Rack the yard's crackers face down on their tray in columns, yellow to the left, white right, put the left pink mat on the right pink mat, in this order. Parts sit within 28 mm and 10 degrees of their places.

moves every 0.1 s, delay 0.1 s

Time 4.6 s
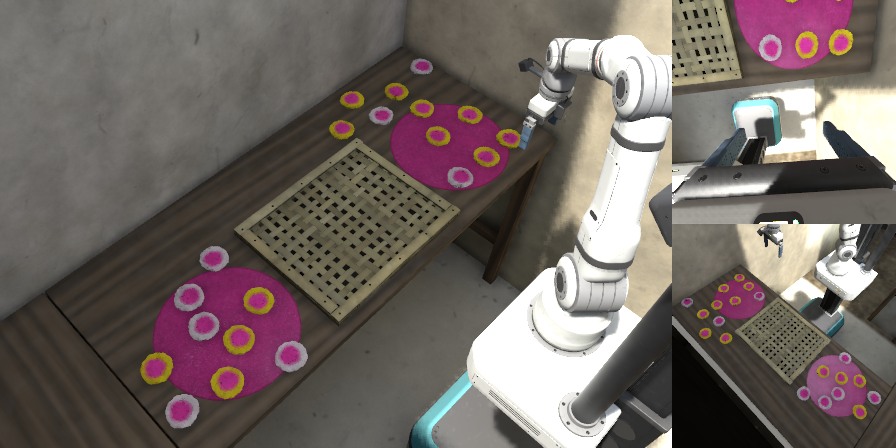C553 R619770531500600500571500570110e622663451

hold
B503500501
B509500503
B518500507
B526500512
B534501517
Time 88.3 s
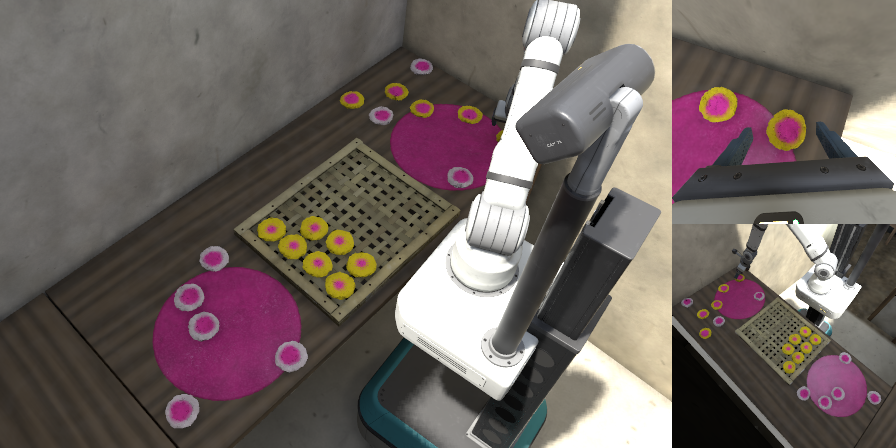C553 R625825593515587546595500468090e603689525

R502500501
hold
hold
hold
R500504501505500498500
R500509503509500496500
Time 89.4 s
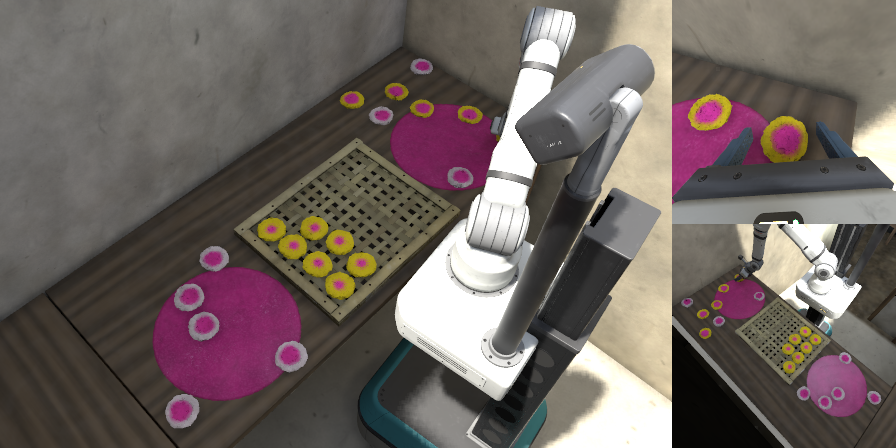C553 R626831595523572565595500468090e606698532

R500508500502500500497
hold
R500501500500500500500
hold
R500501500500500500497
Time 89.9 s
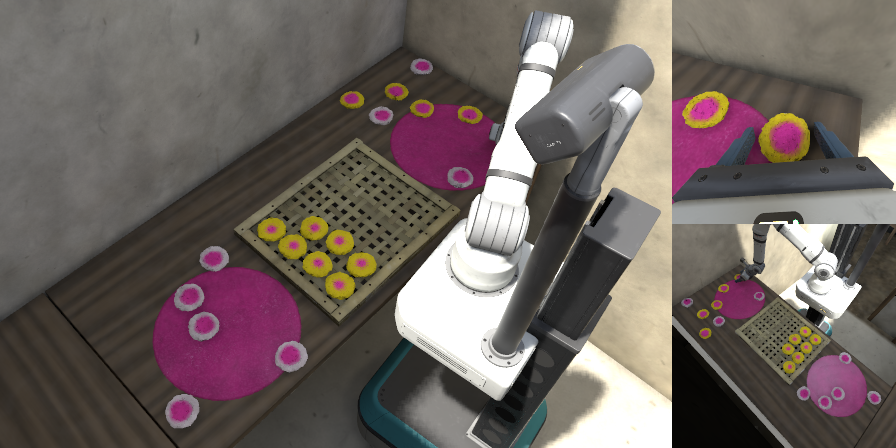C553 R626835595523568569595500468084e607703536

R500500500
R500500500500500500497
hold
R500500499500500500497
hold
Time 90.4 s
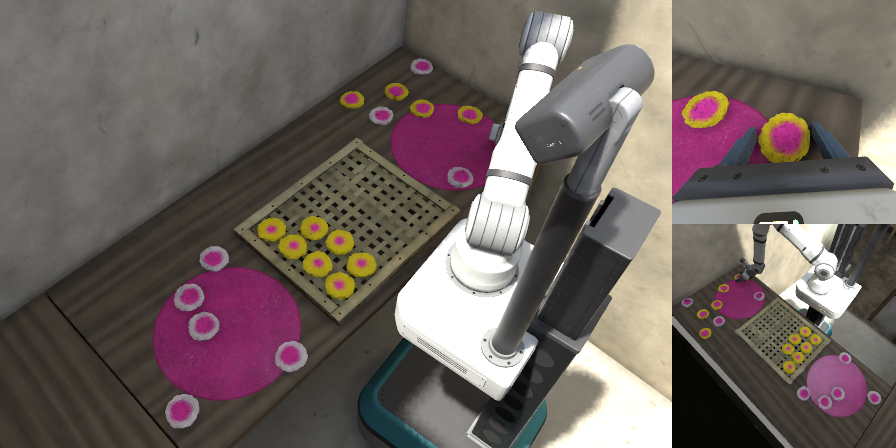C553 R626836595523568570595500468078e607704536

R500500500500500500497
hold
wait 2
R500497500
R500493500499500501500
R496484497498501502500
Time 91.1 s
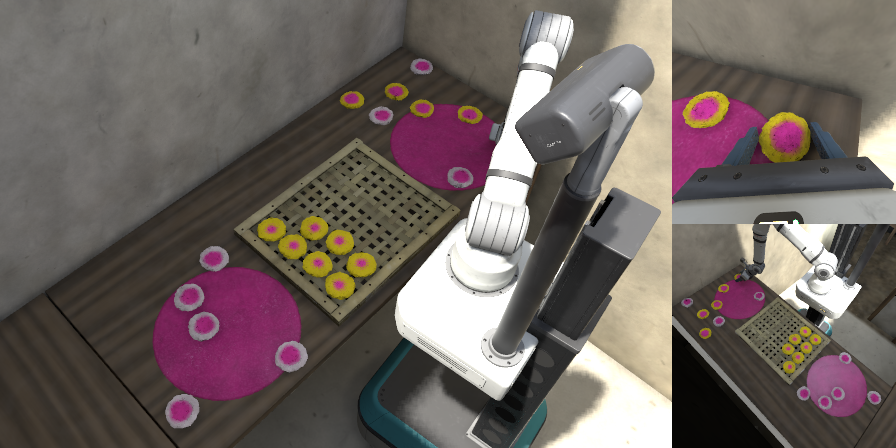C553 R626835595523568569595500468074e607703536

R489473494497502503500
R478468489494501505500
R467470482491500507500
R459476477489499508500
R454481475488498508500
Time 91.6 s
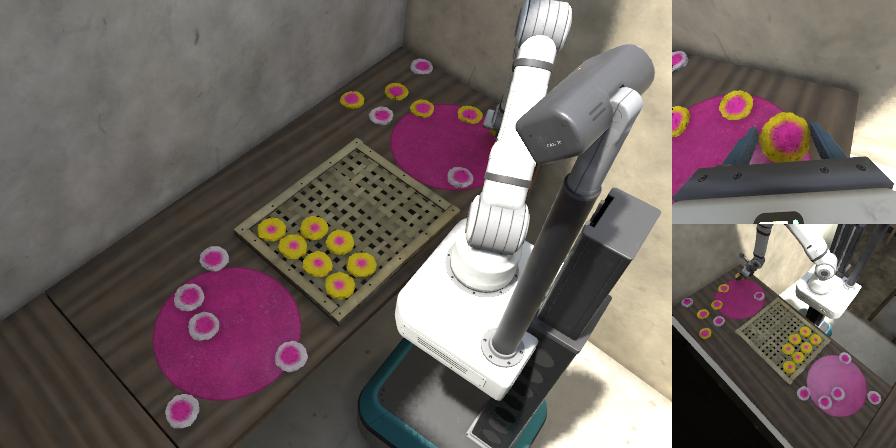C553 R615821589518577561594505466074e600689526

R452486475487497507500
R452490474486497507500
R451492474486496507500
R451494474486496507500
R451495474486496507500
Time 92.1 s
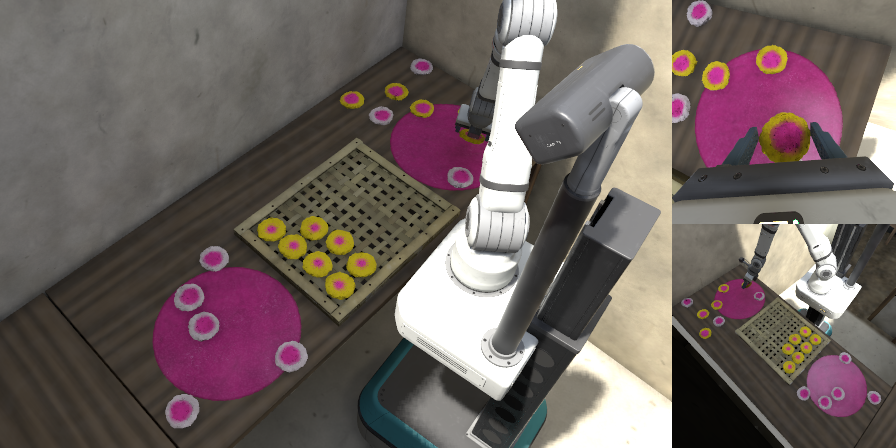C553 R590815575505591541595509470074e587676513

R450495475485495507500
R450496475485495506500
R450496475485495505500
R450497474484494505500
R450498474483494505500
